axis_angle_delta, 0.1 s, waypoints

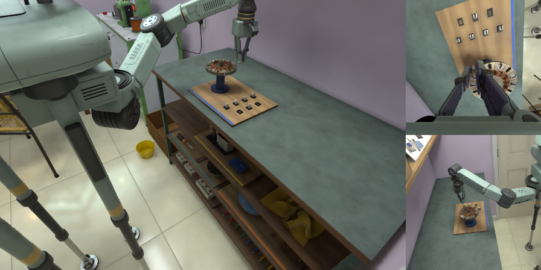R 770 13 181, 0 0 -100, -95 31 0, 12. Base. Camera 103 -601 545, 45 59 -67, 80 -60 0

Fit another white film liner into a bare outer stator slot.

position: -0.4 7.6 1.4; rotation: 0.02 0.03 -1.00 6.7; gripper: 1.0
base: 0.0 0.0 0.0
